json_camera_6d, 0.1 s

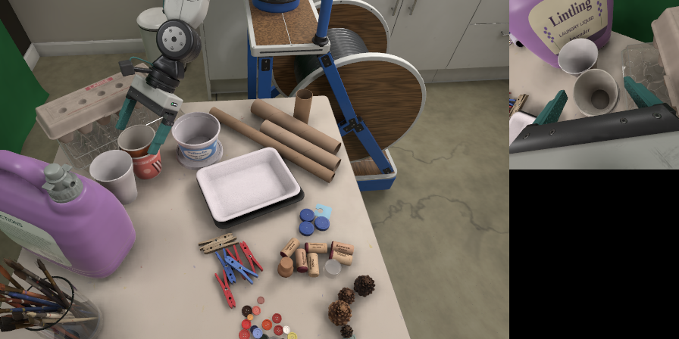R -260 -73 763, -47 86 21, -76 -51 40, 105. Camera 666, 1 -63 -78
{"arm": {"position": [-0.260, -0.073, 0.763], "rotation": [-0.454, -0.028, -0.890, -0.758, -0.514, 0.403], "gripper": 0.105}}

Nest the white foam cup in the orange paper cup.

{"arm": {"position": [-0.260, -0.075, 0.761], "rotation": [-0.454, -0.032, -0.891, -0.758, -0.512, 0.404], "gripper": 0.105}}
